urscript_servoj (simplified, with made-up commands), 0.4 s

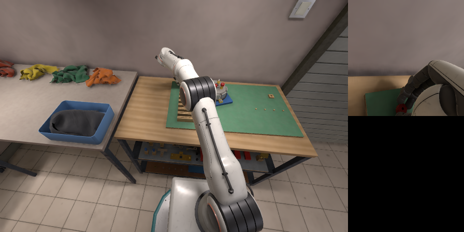R joints -22 56 52 -60 71 62, 844 184 812, 2 -2 -100, 73 -69 3, 15, tips 21 47 177, 34 83 178, 9 84 178, -14 61 80, -31 59 72. Torso joints 406. Base. Head 5 52. Camera 18 164 1465, 61 5 -79, 9 -100 0
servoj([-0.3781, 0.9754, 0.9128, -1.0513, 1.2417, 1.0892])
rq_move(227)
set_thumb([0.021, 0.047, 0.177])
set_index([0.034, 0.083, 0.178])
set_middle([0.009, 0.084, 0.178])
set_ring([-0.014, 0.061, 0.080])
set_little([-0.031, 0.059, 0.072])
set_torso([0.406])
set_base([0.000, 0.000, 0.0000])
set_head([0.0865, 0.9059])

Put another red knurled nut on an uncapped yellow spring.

servoj([-0.3752, 0.9510, 0.9148, -1.0467, 1.2555, 1.0574])
rq_move(255)
set_thumb([0.023, 0.059, 0.173])
set_index([0.033, 0.076, 0.176])
set_middle([0.009, 0.077, 0.176])
set_ring([-0.014, 0.062, 0.079])
set_little([-0.030, 0.059, 0.073])
set_base([0.000, 0.000, 0.0001])
set_head([0.0846, 0.9061])
